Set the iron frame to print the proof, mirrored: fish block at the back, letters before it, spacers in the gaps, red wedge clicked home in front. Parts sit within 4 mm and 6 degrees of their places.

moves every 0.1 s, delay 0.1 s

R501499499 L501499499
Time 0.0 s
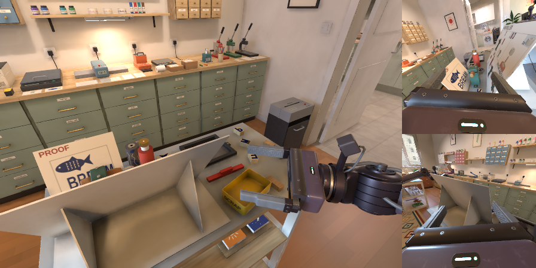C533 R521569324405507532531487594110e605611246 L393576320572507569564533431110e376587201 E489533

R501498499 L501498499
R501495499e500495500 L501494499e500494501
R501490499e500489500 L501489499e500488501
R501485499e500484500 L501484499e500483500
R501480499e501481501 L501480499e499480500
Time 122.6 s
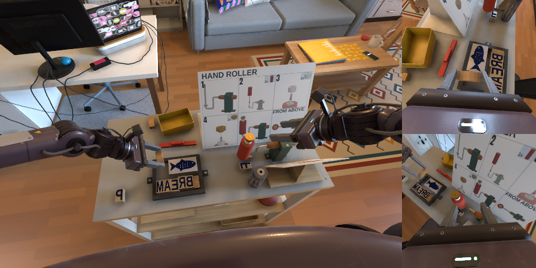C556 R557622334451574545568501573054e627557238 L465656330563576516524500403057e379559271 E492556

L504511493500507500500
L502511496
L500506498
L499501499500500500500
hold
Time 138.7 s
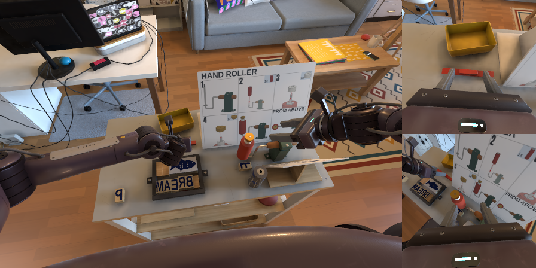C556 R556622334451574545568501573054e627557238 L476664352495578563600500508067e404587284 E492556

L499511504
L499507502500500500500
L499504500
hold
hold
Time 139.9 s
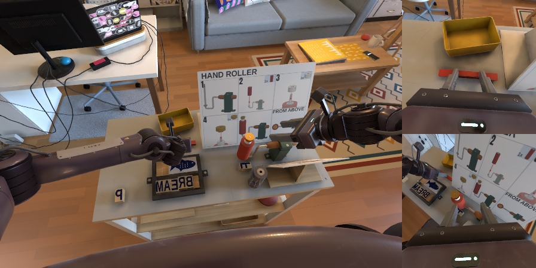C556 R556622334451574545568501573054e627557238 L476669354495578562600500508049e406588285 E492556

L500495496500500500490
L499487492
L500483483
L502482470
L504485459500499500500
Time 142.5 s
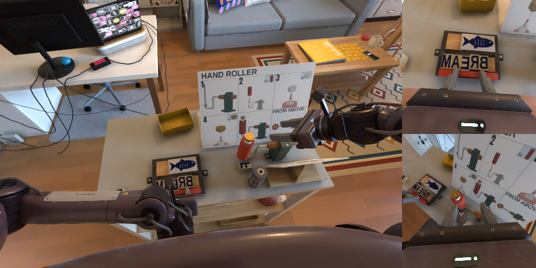C556 R556622335451574545568501573054e627557238 L480663302492577563599501512049e402596275 E492556

L498500508
L498499508
L498499507
L498499505
L499499503
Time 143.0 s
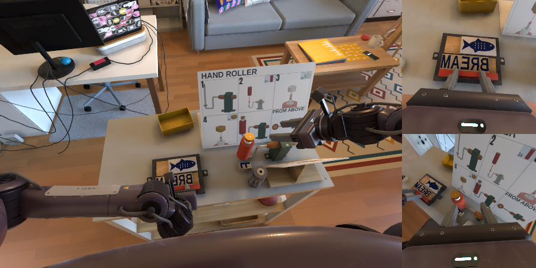C556 R556622335451574545568501573054e627557238 L479664307492577563599501512049e402595277 E492556

L499501500
L499503499
L500505499
L500507499
L499507499
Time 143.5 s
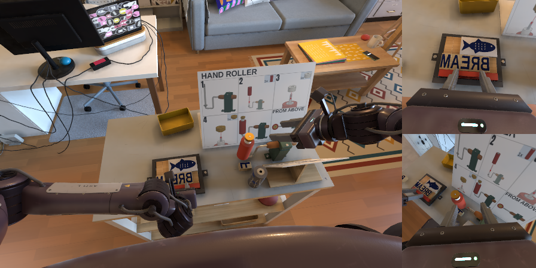C556 R556622335451574545568501573054e627557238 L479666308492577563599501512049e403594278 E492556

L499507500
L499511501498500499500
L499515502496500499500
L499515503
hold
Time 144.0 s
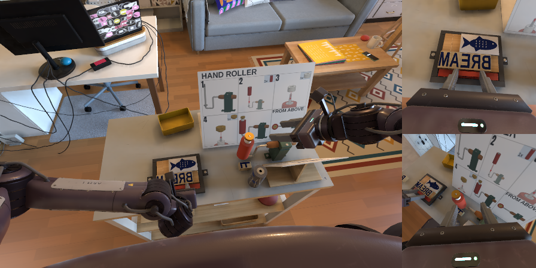C556 R557622335451574546568501573054e627557240 L479668309493578563599500512049e404592282 E492556

hold
L499510501498500500500
L499507501499500500500
L499504500500500500500
L499501499
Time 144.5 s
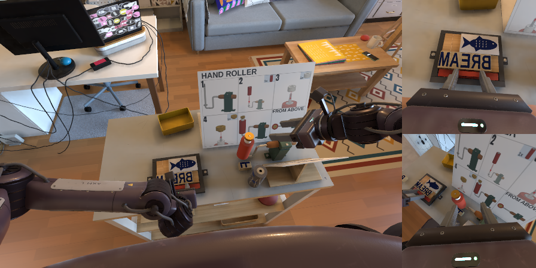C556 R557622335451574546568501573054e627557240 L479668308492578563599500512049e404592281 E492556

L499499499
L499498499501500500500
L499497499
L500496499
hold
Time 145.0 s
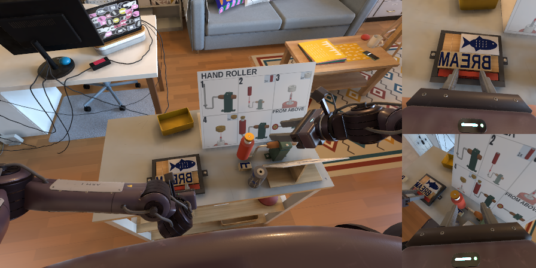C556 R556622335451574545568501573054e627557238 L479668307493578563599500512049e403592280 E492556

hold
hold
L499496498501500500517
hold
hold
hold
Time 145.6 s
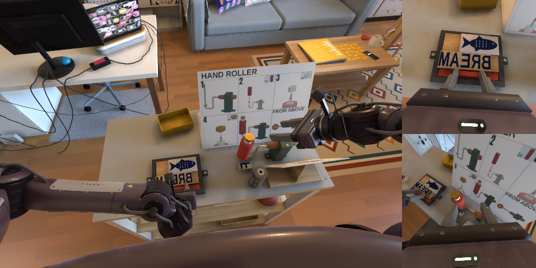C556 R556622334451574545568501573054e627557238 L479668307493578563599500512049e404592280 E492556

hold
hold
L499500499
L499490499
L498479498
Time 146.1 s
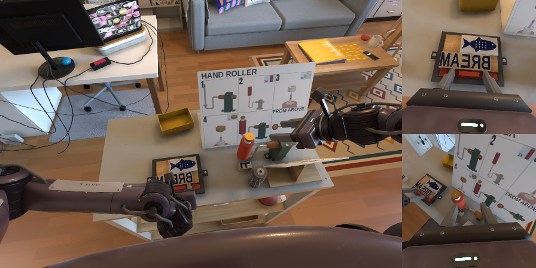C556 R556622335451574546568501573054e627557238 L479667307493577563599500512066e403592280 E492556

L492467497
L485457496
L481454496
L481457497
L485467498
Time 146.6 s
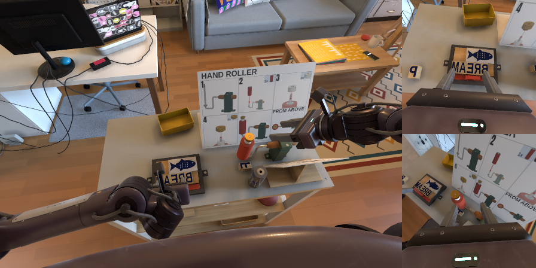C556 R556622334451574545568501573054e627557238 L474648306493577563599500512066e394602257 E492556

L490478499
L495488500
hold
L500499499501500500500
hold
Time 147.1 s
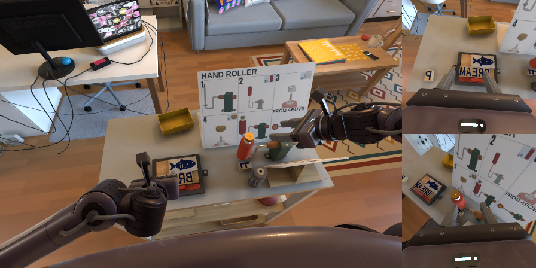C556 R557622335451574545568501573054e627557239 L469637306492577563599500512066e392606244 E492556

hold
hold
hold
hold
hold
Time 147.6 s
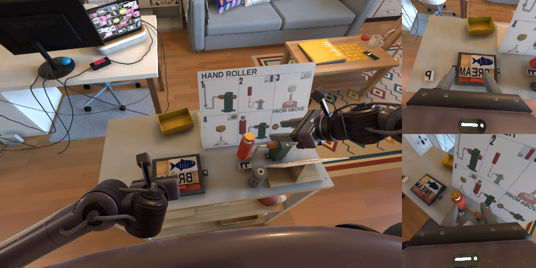C556 R557622335451574545568501573054e627557239 L469637306492577564599500512066e392605244 E492556

hold
hold
hold
hold
hold
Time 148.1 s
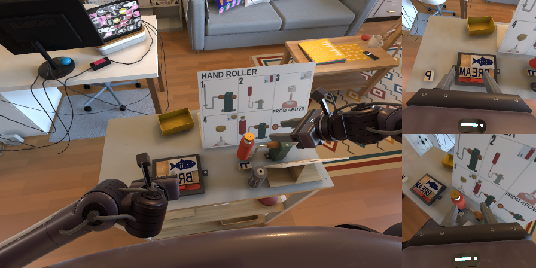C556 R557622335451574545568501573054e627557238 L469637306492577564599500512066e392605244 E492556

done
